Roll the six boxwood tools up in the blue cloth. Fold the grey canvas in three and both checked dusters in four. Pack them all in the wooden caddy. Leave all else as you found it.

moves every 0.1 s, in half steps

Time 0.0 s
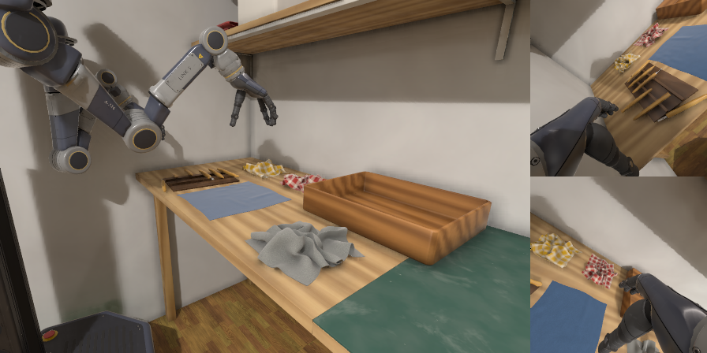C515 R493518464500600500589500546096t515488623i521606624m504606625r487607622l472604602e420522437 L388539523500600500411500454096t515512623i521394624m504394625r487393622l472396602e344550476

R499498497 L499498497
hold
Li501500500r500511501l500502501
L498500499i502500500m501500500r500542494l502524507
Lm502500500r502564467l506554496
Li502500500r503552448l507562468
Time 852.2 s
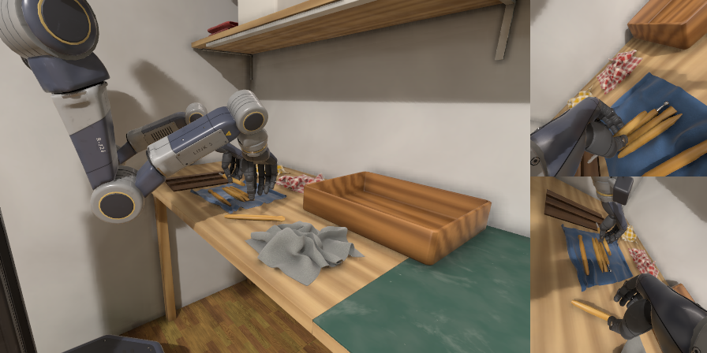C515 R496559423500600500519500598028t515526624i521568625m504568626r487569622l473571609e431548384 L478567477497600504415500447007t515465624i519442626m504443624r488445622l473446609e386546457

L533504451i501517493
L520506468501502498500
R498498499 L510508485
L500508496
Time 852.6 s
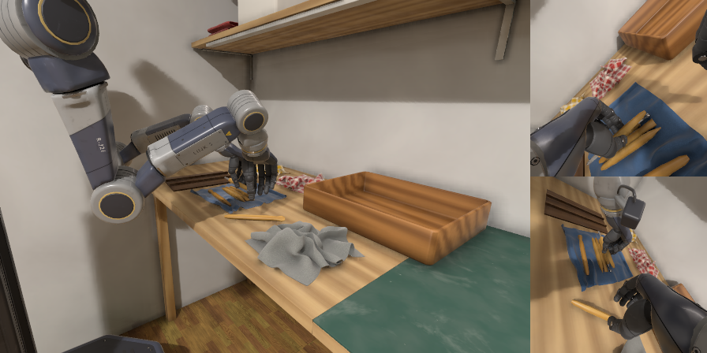C515 R497559423500600500519500598028t515526624i521568625m504568626r487569622l473571609e432548384 L484568470498600504415500448007t515465624i519442626m504443624r488446621l473446609e389545456

L497508501
L497506501
L497506501
L498504499
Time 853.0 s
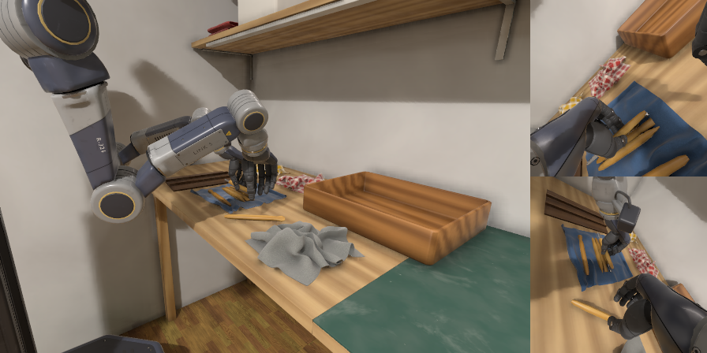C515 R497559423500600500519500598028t515526624i521568625m504568626r487569622l473571609e432548384 L484570470498600504415500448007t515465624i519442626m504443624r488446621l473446609e388546456

L498502499
hold
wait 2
L497500501
L497502501
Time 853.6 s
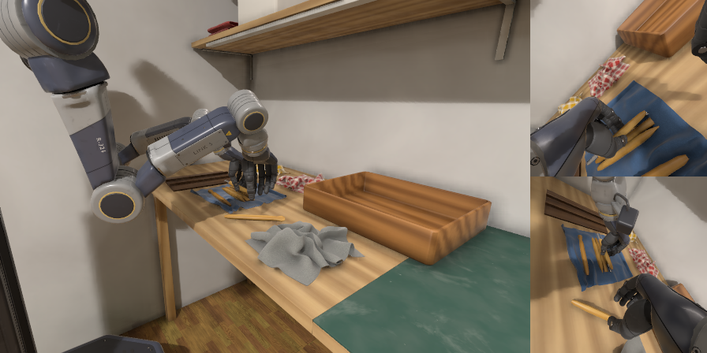C515 R497559423500600500519500598028t515526624i521568625m504568626r487569622l473571609e432548384 L484570470498600504415500448007t515465624i519442626m504443624r488446621l473446609e388546456

L498502499
L498502499
hold
Lt502473489r500503499
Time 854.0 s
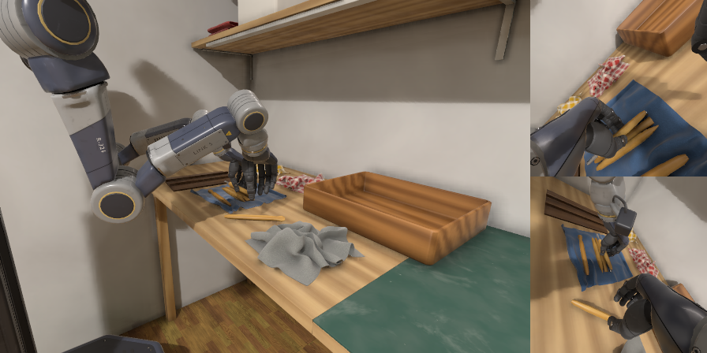C515 R497559423500600500519500598028t515526624i521568625m504568626r487569622l473571609e432548384 L484571470498600504415500448007t515465624i519442626m504443624r488446621l473446609e388546456

hold
hold
Lt501486495i501509497m500503498r500501499
Lt499500500i499500500m500501500r501500500
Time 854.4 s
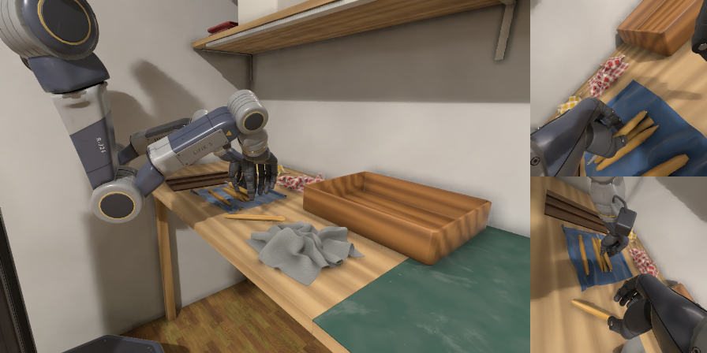C515 R497559423500600500519500598028t515526624i521568625m504568626r487569622l473571609e432548384 L484571470498600504415500448008t515466624i520442626m504443624r488445622l473446609e388546456

Lt500501500i500498500m500498500r500499500l500498500
Lt500502500i499497500m500497500r500497500l500497500
Lt500503500i500496500m500496500r500496500l500495500
Lt500505499i500494499m500494500r500491500l500491500
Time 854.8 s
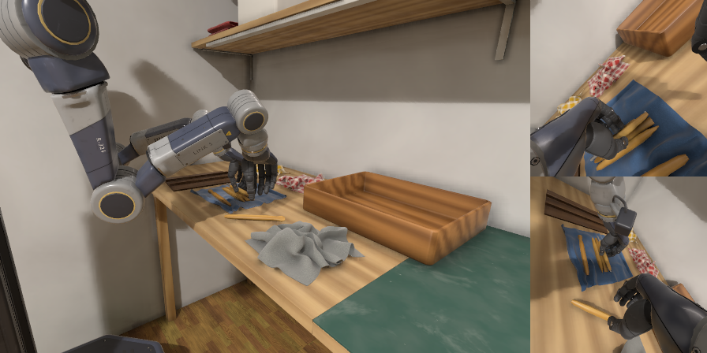C515 R497559423500600500519500598028t515526624i521568625m504568626r487569622l473571609e432548384 L484571470498600504415500448015t515469624i519438626m504440625r488442622l473442609e388546456

Lt500504500i501496500l500493500
Lt500502500i502498500l500493500
Ll500496500
Lm500499501r499499500
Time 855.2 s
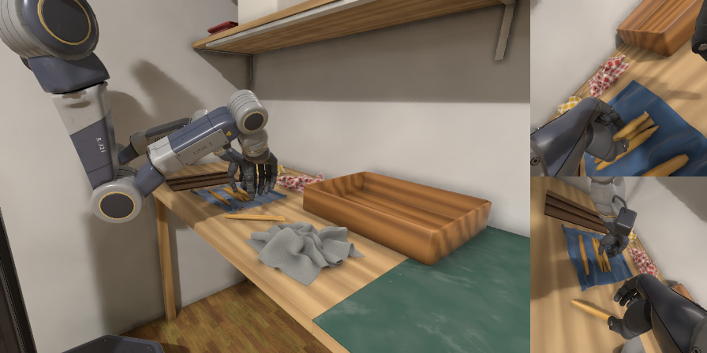C515 R497559423500600500519500598028t515526624i521568625m504568626r487569622l473571609e432548384 L484571470498600504415500448022t515472624i521435626m504435625r488435622l473433609e388546456

hold
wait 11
L498492499
L498486499
L500480500
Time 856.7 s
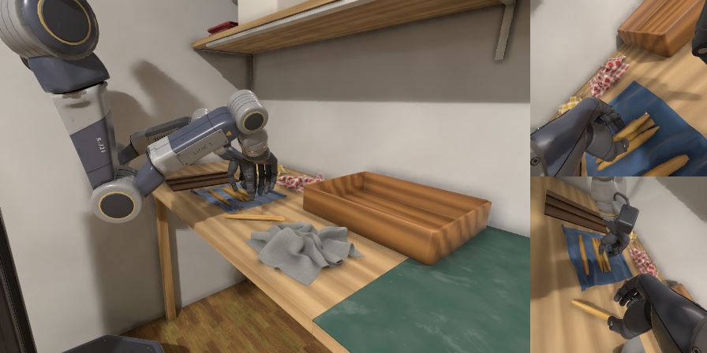C515 R497559423500600500519500598028t515526624i521568625m504568626r487569622l473571609e432548384 L484570470498600504415500448022t515472624i521435626m504435626r487435622l473433609e388546456

L498478499
L498480499
L496482500t500503500i500496500m500496500r500496500l500496500
L487484505t500504500l500495500
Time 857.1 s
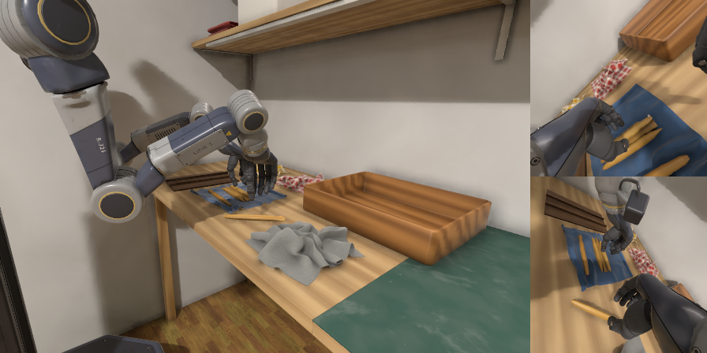C515 R497559423500600500519500598028t515526624i521568625m504568626r487569622l473571609e432548384 L484566470498600504415500448023t515472624i521434626m504434626r487434622l473432609e390545456

L475488510498500499500
L455490518
L439490526
L424490532498500499500
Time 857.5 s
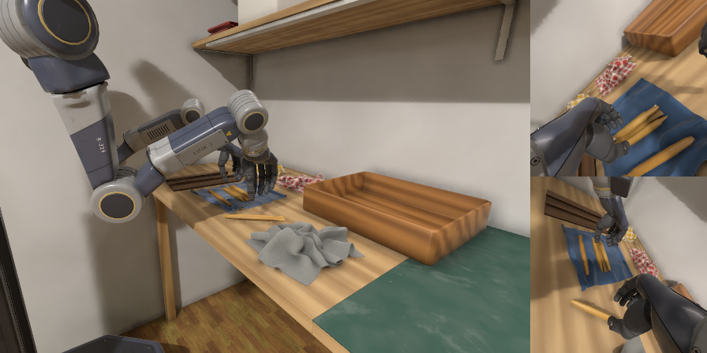C515 R497559423500600500519500598028t515526624i521568625m504568626r487569622l473571609e432548384 L475563474498600503415500448030t515476624i521431626m504431626r487431622l473428609e383547456

L416492535
L413492538498500499500
L411492537496500498500
L416492535
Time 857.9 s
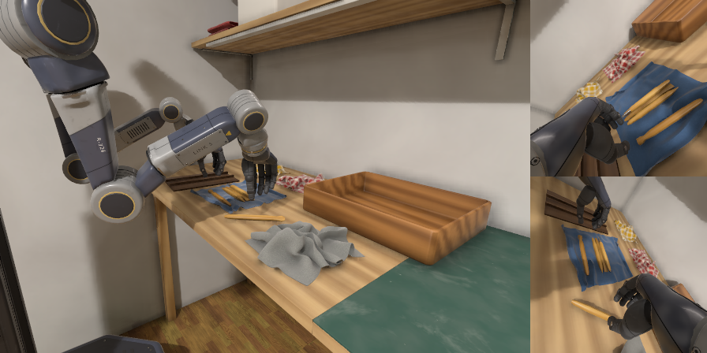C515 R496559423500600500519500598028t515526624i521568625m504568626r487569622l473571609e432548384 L456561482500600501415501448030t515476624i521431626m504431626r487431622l473428609e369550452

L424494532
L439496526497500501500
L455496518
L475498510
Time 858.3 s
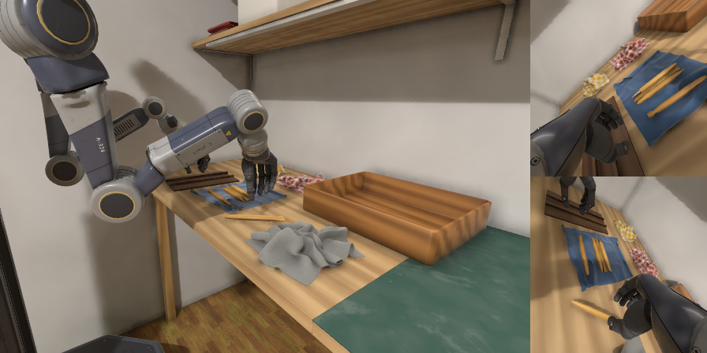C515 R496559423500600500519500598028t515526624i521568625m504568626r487569622l473571609e432548384 L443560487500600500415500448030t515476624i521431626m504431626r487431622l473428609e360551448

hold
hold
hold
hold
R496514498500496500500t500501500i500498500m500498499r500498500l500498500
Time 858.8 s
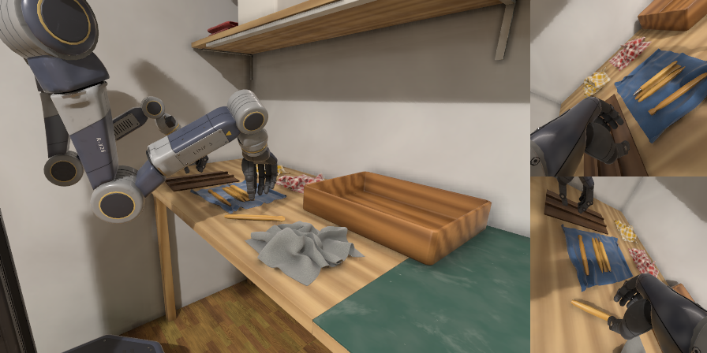C515 R497559423500600500519500598028t515526624i521568625m504568626r487569622l473571609e432548384 L442560488500600500415500448030t515476624i521431626m504431626r487431622l473428609e360551448

R494528499503492499500t500504499i500499500
R494536499503490499500t500501500i500498500r500498500
R494540499503490499500t500504499m500499500
R496538500503492499500t500508498i500497499m500498499
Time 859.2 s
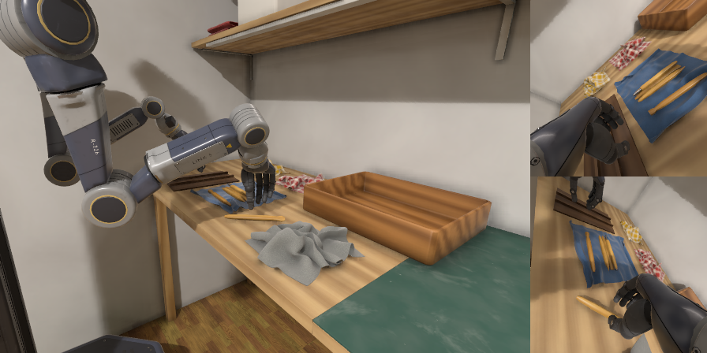C515 R496567424500600502512498599024t515528624i521567625m504566625r487567622l473569609e429549380 L442560488500600500415500448030t515476624i521431626m504431626r487431622l473428609e360551448

R496534498503494499500t500499500i500501500m500501500
R496526498i501500501m500500501
R498518499500498500500m500501501
R498512499
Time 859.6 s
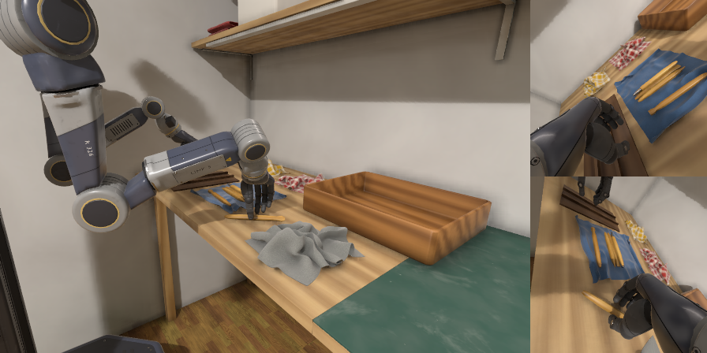C515 R495573424500600503509497600024t515528624i521566626m504566626r487567622l473569609e428549378 L442560488500600500415500448030t515476624i521431626m504431626r487431622l473428609e360551448

R498512499
R498510499
R498506499
hold
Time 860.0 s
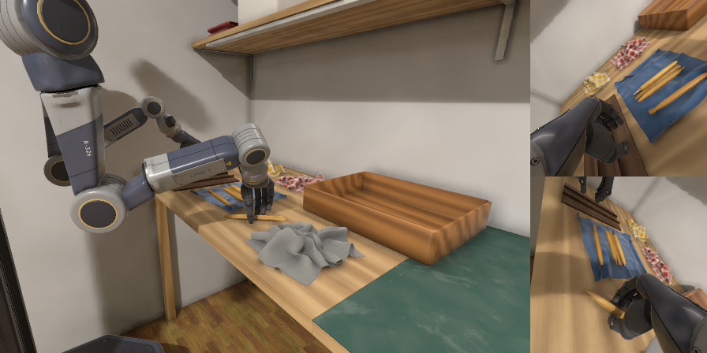C515 R495575424500600503509497600024t515527624i521566626m504566625r487567622l473569609e427549377 L442560488500600500415500448030t515476624i521431626m504431626r487431622l473428609e360551448

Rt500500501
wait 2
Rt500504500i500494500m500495500r500496500l500496500
Rt500506500r500495500l500495500
Ri500493500m500495500r500495500l500495500
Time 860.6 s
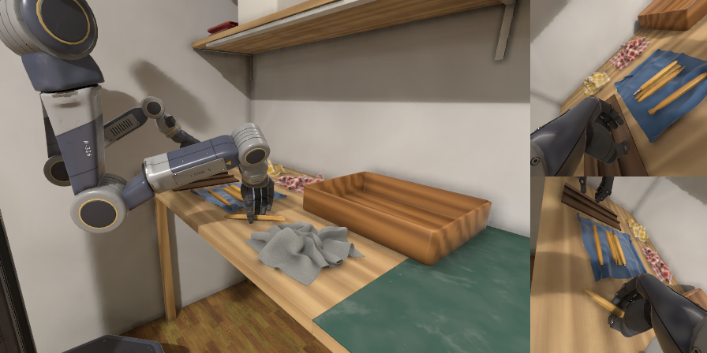C515 R495575423500600502509498600018t515529625i521561626m504562625r487563622l473565609e427549377 L442560488500600500415500448030t515476624i521431626m504431626r487431622l473428609e360551448

Rt500507500i499493500m500494500r500495500l500495500
Rt500507500i500493500m500495500r500495500l500495500
Rt500508499i500493499m500494500r500495500l500495500
Rt500504499i500497499m500494500r500495500l500495500
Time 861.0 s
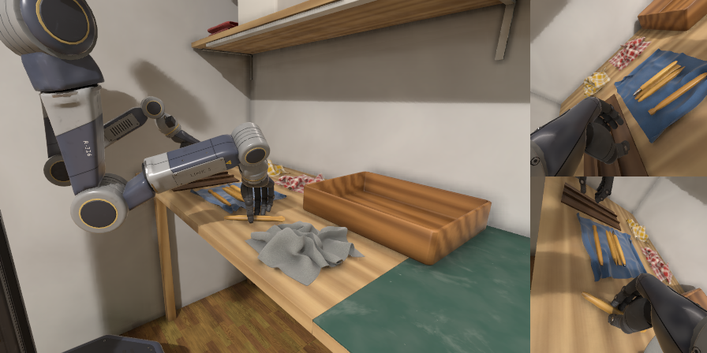C515 R495575423501600502509498600011t515530626i522555626m504557626r487557622l473559609e427549377 L442560488500600500415500448030t515476624i521431626m504431626r487431622l473428609e360551448

Rt500507498i499497499m500499499r500494500l500494500
Rt501514496i499493498m500498498r500492500l500492500
Rt501522493i499489496m501498497
Rt502528491i499486495m501496498r501497499
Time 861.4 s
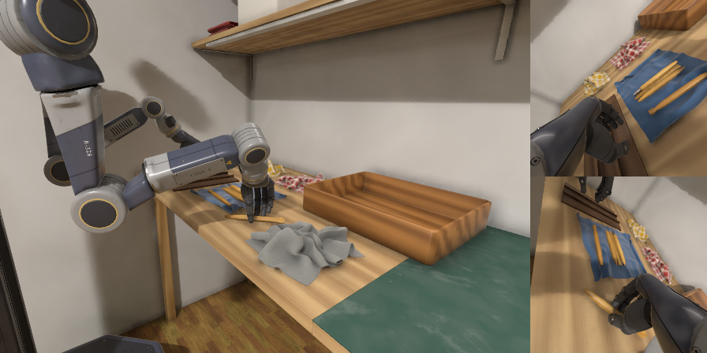C515 R495575423501600502509498600009t516531625i521555626m504555625r487552623l472552609e427549377 L442560488500600500415500448030t515476624i521431626m504431626r487431622l473428609e360551448

Rr501496498
Rt501526491m500497499r501495498
Ri499485494r501495498
hold
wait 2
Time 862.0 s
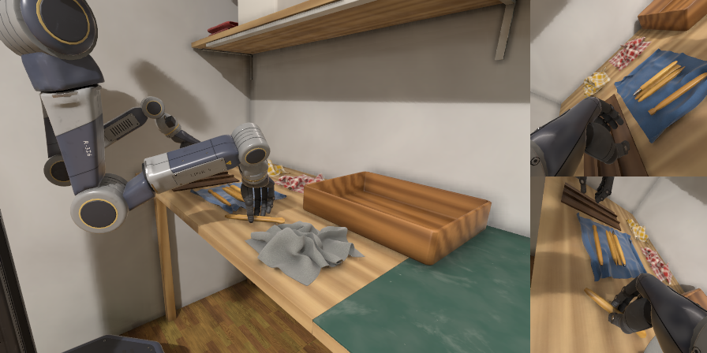C515 R495575423501600503509497600008t516532625i521555626m504555625r487553623l473551609e427549377 L442560488500600500415500448030t515476624i521431626m504431626r487431622l473428609e360551448

hold
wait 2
R498500499
R498496499
R497490501
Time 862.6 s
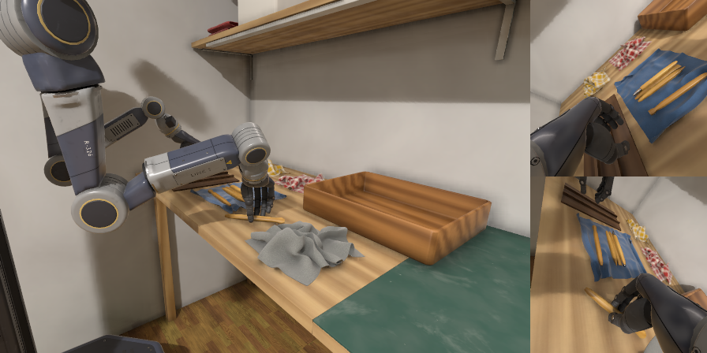C515 R495575423500600503508497600008t516532625i521555627m504555625r487553623l473551609e427549377 L442561488500600500415499448030t515476624i521431626m504431626r487431622l473428609e360551448

R498486499
R498486499
R498490499t500525491m500497499r501494497
R500494500
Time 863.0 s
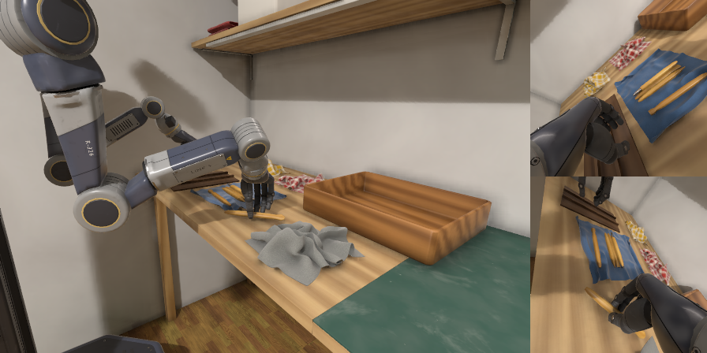C515 R495572424500600503509497600008t516532625i521555627m504556625r487551622l473551609e428549378 L442560488500600500415500448030t515476624i521431626m504431626r487431622l473428609e360551448

hold
Rr500498499
hold
hold
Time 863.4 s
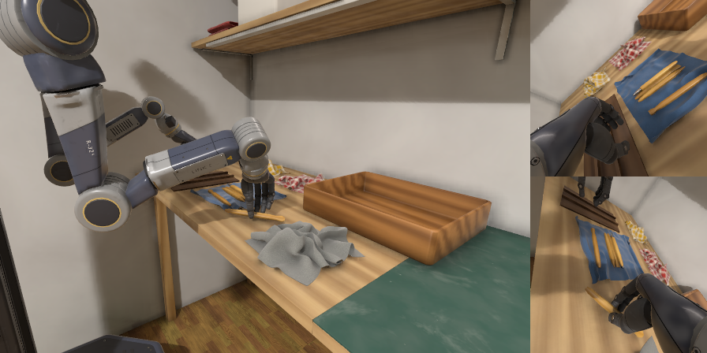C515 R495572424500600503509497600008t516532625i521555627m504556625r487551621l473551609e428549378 L442560488500600500415500448030t515476624i521431626m504431626r487431622l473428609e360551448

R498494499501500498500
R498490499500500496500
R496486498500500496500
R496484498500500496500
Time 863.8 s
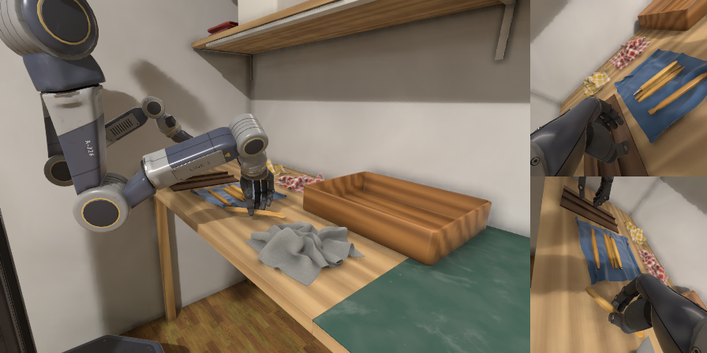C515 R495570423503600503509497600008t516532625i521555627m504556625r487551621l473551609e428549378 L442560488500600500415500448030t515476624i521431626m504431626r487431622l473428609e360551448

R497484501498500495500
R497486501498500495500
R498488499500500496500
R499490497
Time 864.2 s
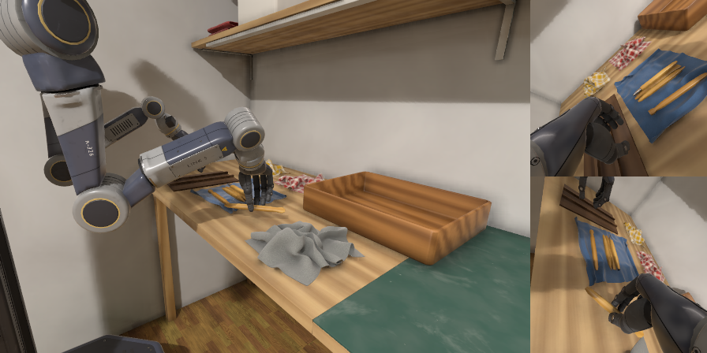C515 R495567424507600502508497600008t516532625i521555627m504556625r487551621l473551609e428549377 L442560488500600500415500448030t515476624i521431626m504431626r487431622l473428609e360551448

R498494499501500498500
R498496499
hold
hold
R495498511503506499500 L496498503
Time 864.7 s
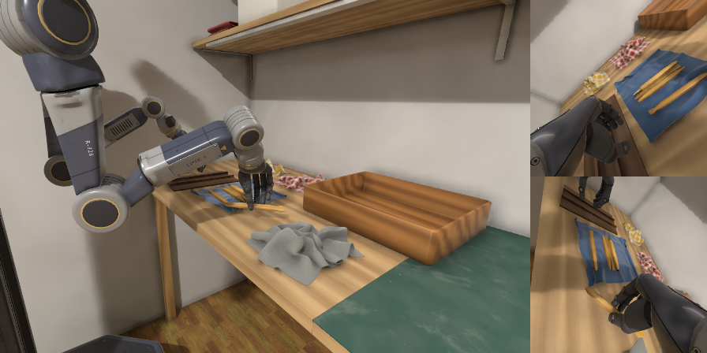C515 R495566424507600502508497600008t516532625i521555627m504556625r487551621l473551609e427549377 L442560488500600500415500448030t515476624i521431626m504431626r487431622l473428609e360551448

R489494523506514496500 L494498504
R484492532509518495500 L493498505
R482490538511518496500 L490500506
R481490544513520495500 L489498508
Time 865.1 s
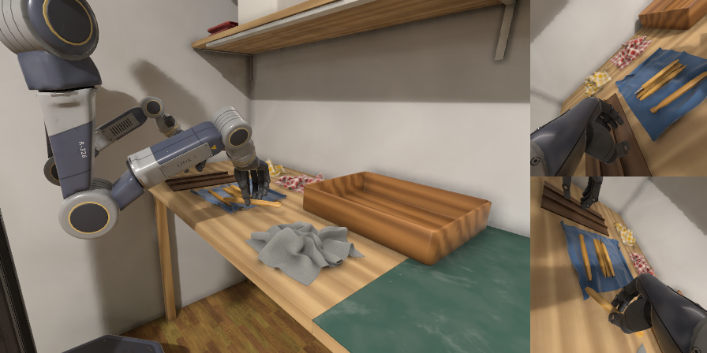C515 R492565431510599507520491598008t516532625i521555627m504556625r487551621l473551609e424550372 L440560489500600500415499448030t515476624i521431626m504431626r487431622l473428609e360551448

R480490546513522495500 L491498509
R478490545512524493500 L491498509
R477492547512524493500 L489498508
R477494547512524493500t499524491m500497499r501498499 L489498508
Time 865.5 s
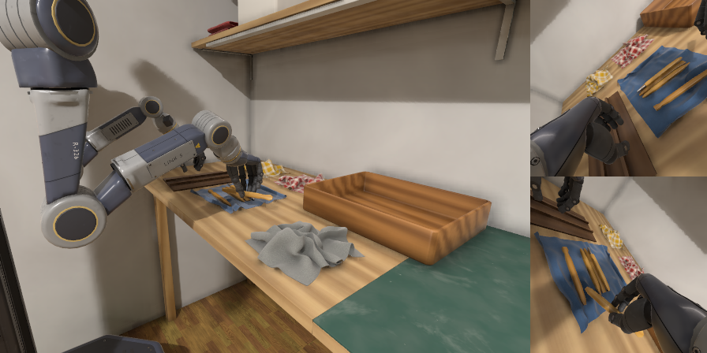C515 R488563441516598514536481591008t516532625i521555627m504556625r487551621l473551609e421551363 L439560491500600500415499448030t515476624i521431626m504431626r487431622l473428609e359551447

R480496546511524492500 L489498508
R479498548511524492500 L491500509
R476500549512524490500 L491500509
R476502550512526490500 L489498508
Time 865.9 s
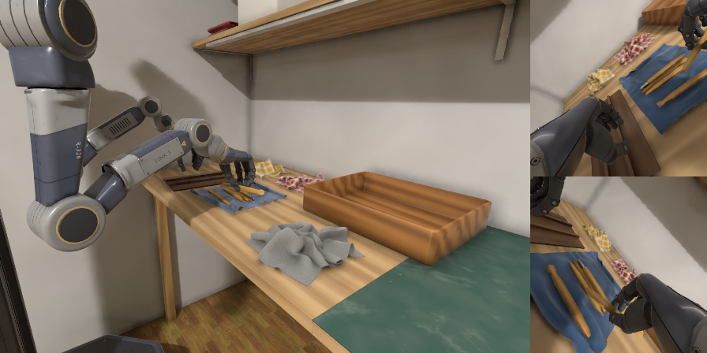C515 R484563452526595518551471581008t515533625i521555627m504556626r488552622l473551609e421550360 L437560494500600500415499448030t515476624i521431626m504431626r487431622l473428609e359550447

R476502553512526490500 L488498510
R476502555512526488500 L488498510
R476502553511526487500 L489498508
R479502548510524489500 L489498508
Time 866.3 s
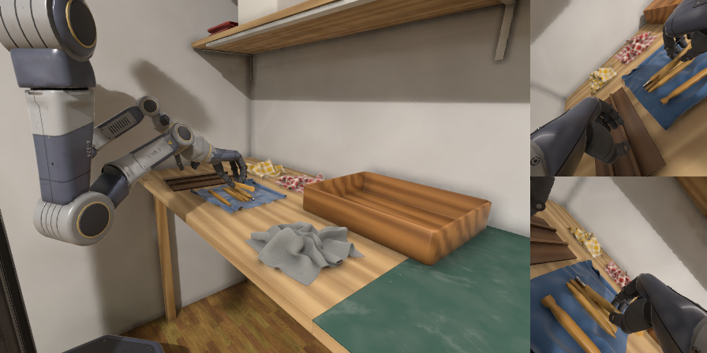C515 R480563465537591519562460567008t515533625i521555627m504556626r488552622l473551609e422551365 L435560496500600500415500448030t515476624i521431626m504431626r487431622l473428609e359550447

R483500540507522490500 L492500507
R487502527506516492500 L494500504
R492502516504510495500 L496498503
R495504506 L498498499
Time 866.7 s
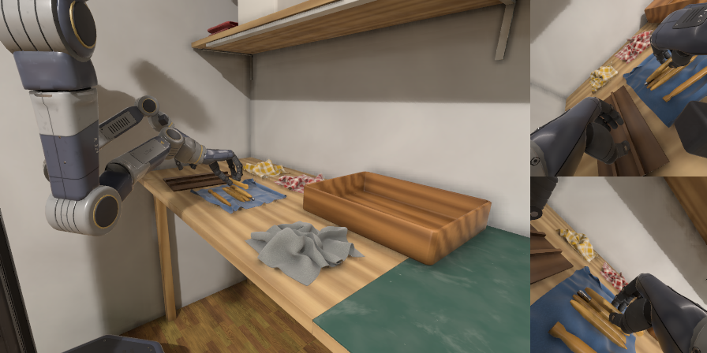C515 R477564472545588519568453557008t515533625i521555627m504556626r488552622l473551609e422550371 L433560497500600499415500448030t515476624i521431626m504431626r487431622l473428609e359550447

R498506499
R501510498
R501512498
R499512497
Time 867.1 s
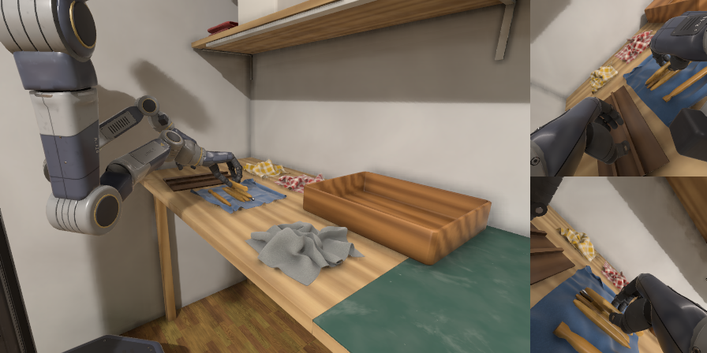C515 R477566472545588518568453557008t515533625i521555627m504556626r488552622l473551609e422550371 L433560497500600499415500448030t515476624i521431626m504431626r487431622l473428609e359550446

R499510497
R498508499
R499506497
R499504497
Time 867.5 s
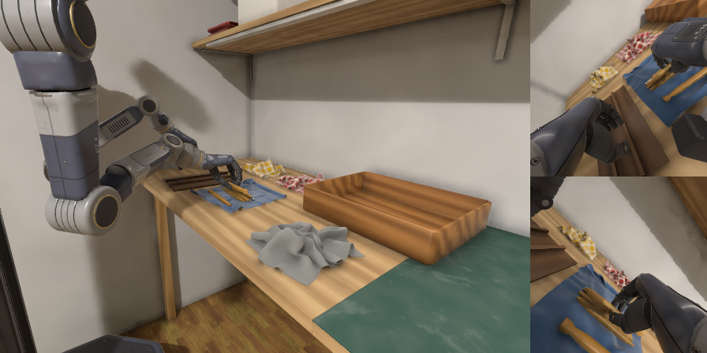C515 R477568472545588518568453557008t515533625i521555627m504556626r488552622l473551609e422550371 L433560497500600499415499448030t515476624i521431626m504431626r487431622l473428609e359550447

hold
hold
Rt501523491i499484493r500498499
hold
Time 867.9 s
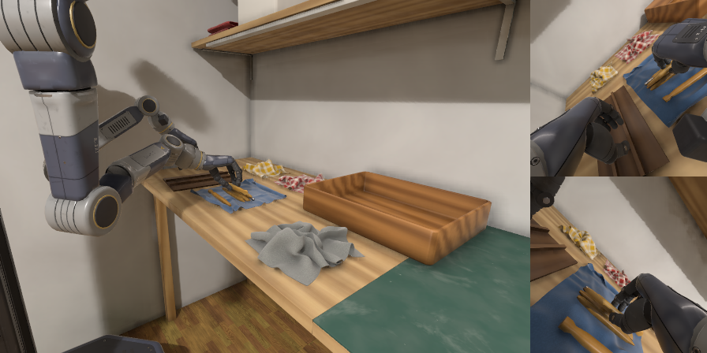C515 R477569472545588518568453557008t515533625i522555626m504556626r487552622l473551609e422550370 L433560497500600499415500448030t515476624i521431626m504431626r487431622l473428609e359550447

R500500500
R500502500
R499502497
R499502497
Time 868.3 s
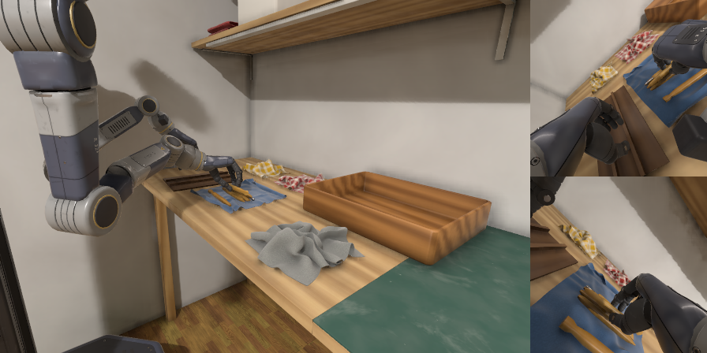C515 R477569472545588518568453557008t515532625i522555626m504556626r487552622l473551609e422550370 L433560497500600499415499448030t515476624i521431626m504431626r487431622l473428609e359550447

hold
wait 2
Rt500512497i499492497m500498499r500498499
Rt500499500i500499500m500499500r500499500
Rt500498500i500501500m500502500r500502500l500502500
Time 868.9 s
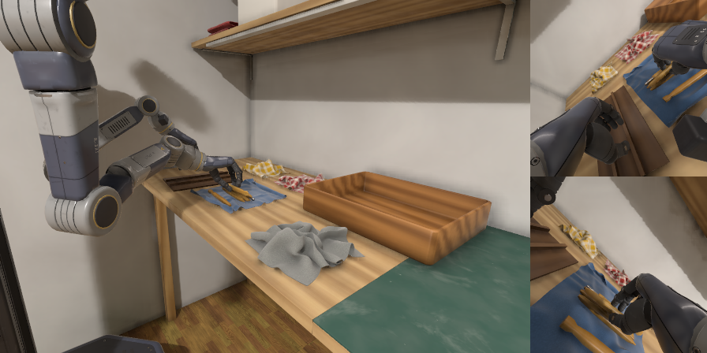C515 R477569472545588518568453557010t515531625i522555626m504556626r487552622l473551609e422550370 L433560497500600499415500448030t515476624i521431626m504431626r487431622l473428609e359550447

Rt500498500i500503500m500503500r500504500l500503500
Rt500498500i500504500m500505500r500505500l500505500
Rt500497499i500508499m500505500r500508500l500508500
Rt500500499i499506499r500508500l500510500
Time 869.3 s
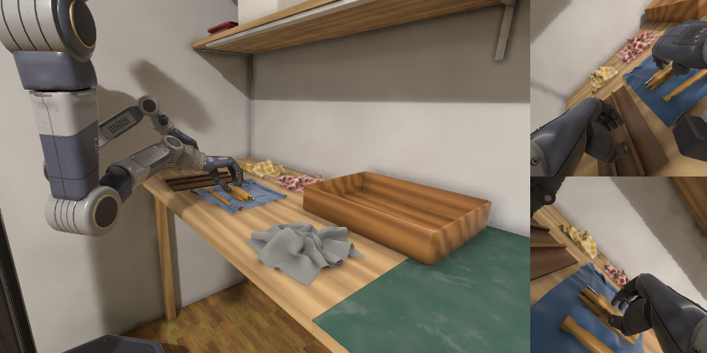C515 R477569472545588518568453557017t515528625i522560626m504561626r487557622l473556609e422550370 L433560497500600499415500448030t515476624i521431626m504431626r487431622l473428609e359550447

Rt500502499i499503499l500509500
Rt500503500
hold
hold
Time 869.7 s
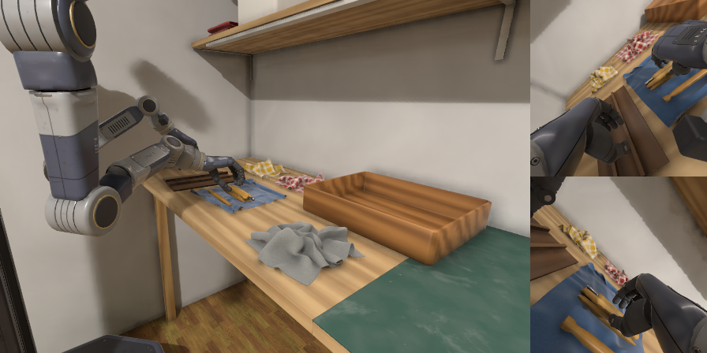C515 R477569472545588518568453557018t515530624i521563625m504562626r487563622l473565609e422550370 L433560497500600499415499448030t515476624i521431626m504431626r487431622l473428609e359550447

hold
hold
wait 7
R498492499
R499486497
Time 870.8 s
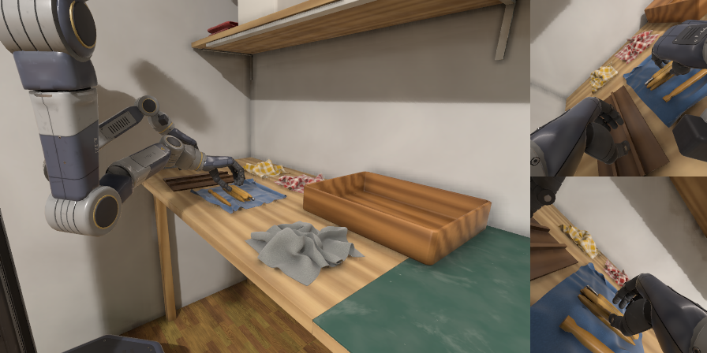C515 R477569472545588518568453557017t515531625i521563625m504562626r487563622l473565609e422550371 L433560497500600499415499448030t515476624i521431626m504431626r487431622l473428609e359550447

R499482497
R499480497
R500480500
R499484497t500496500i500503500m500504500r500504500l500504500
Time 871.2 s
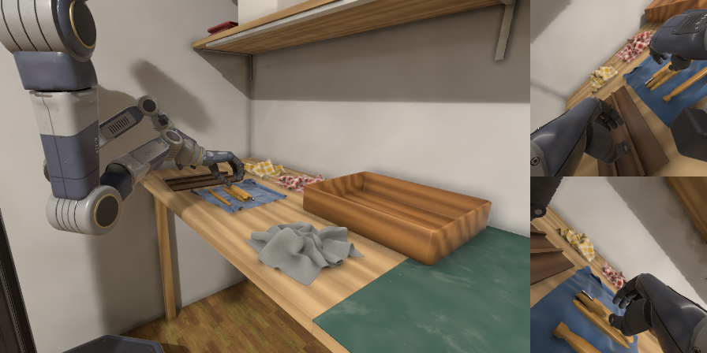C515 R477565472545587518568453557017t515531625i521563625m504562626r487563622l473565609e422550371 L433560497500600499415500448030t515476624i521431626m504431626r487431622l473428609e359550447

R502488487499500502500t500494500i500506500m500507500r500507500l500507500
R502492477497498505500t500494500i500506500
R505492458495496511500
R508492442492492516500
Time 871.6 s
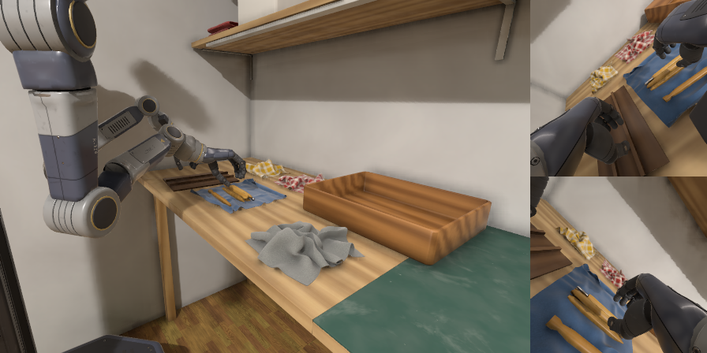C515 R477563467541590517569458559029t515525625i521569625m504569626r487570622l473571609e422550368 L433560497500600499415499448030t515476624i521431626m504431626r487431622l473428609e359550447

R510494429490492522500
R512492421490492524500
R512492417490490524500
R511494418488490525500
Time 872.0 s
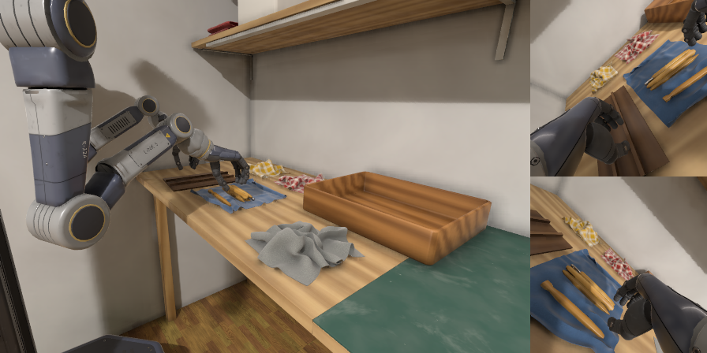C515 R479562450523596513570474566030t515524625i521569625m504569626r487570622l473572609e422550359 L433560497500600499415499448030t515476624i521431626m504431626r487431622l473428609e359550447

R509496422489492523500
R509496431490494522500
R507496444491496518500
R505496458494496513500
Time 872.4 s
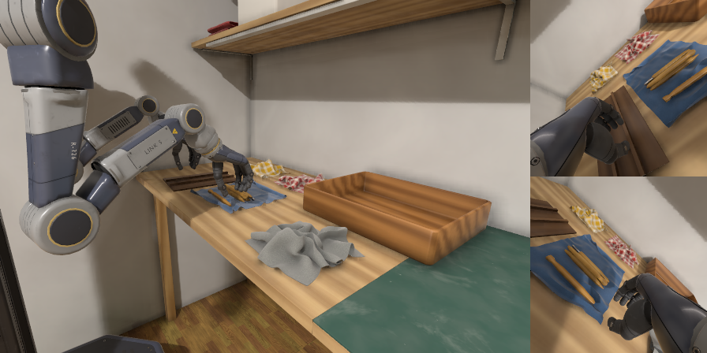C515 R481561435507600506570491571030t515524625i521569625m504569626r487570622l473572609e420550357 L433560497500600500415499448030t515476624i521431626m504431626r487431622l473428609e359550447

R501498476
hold
R498500499499500502500
hold
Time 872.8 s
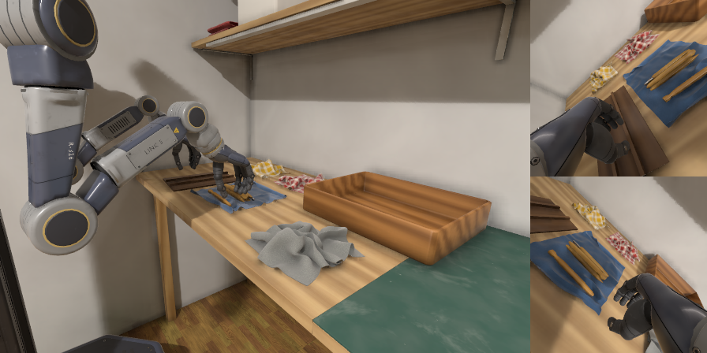C515 R481561432504600504569494572030t515524625i521569625m504569626r487570622l473572609e420550357 L433560497500600500415500448030t515476624i521431626m504431626r487431622l473428609e359550447

hold
R497504505t500503500i500497500m500496500r500496500l500497500 L507504481501502498500t500496500i500504500m500504500r500503500l500504500
R497508510498500499500t501506499i500498500m500498499 L517510461502504496500t501494499i500504499m500502499
R497512514t500503500i500498500m500497500 L521514448502506496500t500497500i500503500m500503500l500503500
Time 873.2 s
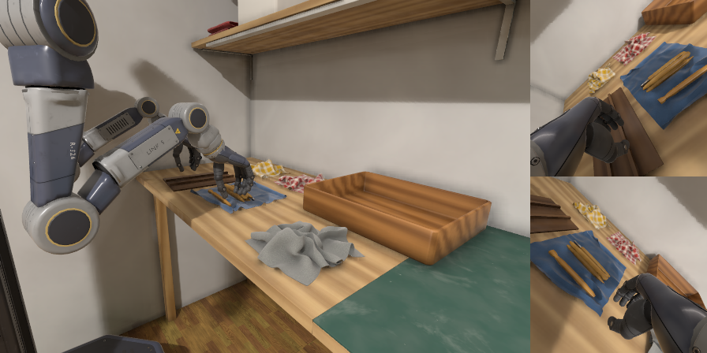C515 R481562433504600504569495572026t515527624i521567625m504567625r487567622l473570609e420550358 L435561493501600500414501449024t515473624i521434626m504433625r487433622l473431609e357550445

R496514518t500506499i500498500m500498500 L526516442502508496500t500494499i500504499m500502499
R494516517t501510498i500495499m500497500 L528518438502508496500t500500501i501500500m500501500
R495516515t500499500i500499500m501500500 L525518443502506496500i500499500
R497518512499500502500m500501500 L519520456501506498500i500498500
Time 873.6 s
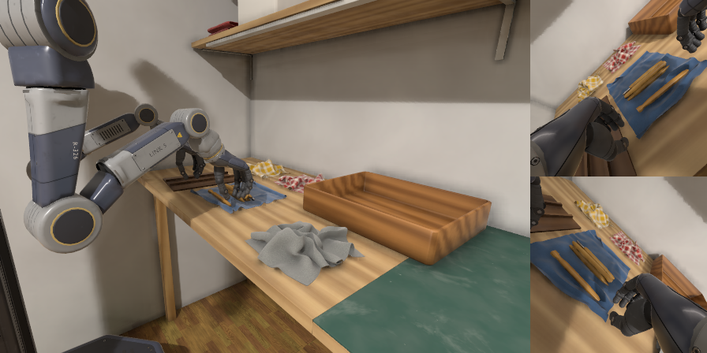C515 R480566437504600503569495572015t516534623i521564625m504565625r487566622l473569609e421550359 L441565481503600502411504454021t515471625i521435625m504435625r487434622l473432609e351550444

R498518508m500501500 L512520470501504498500t500501500
R498520504 L505522485
R497522501 L501524494
R498522499 L498522499
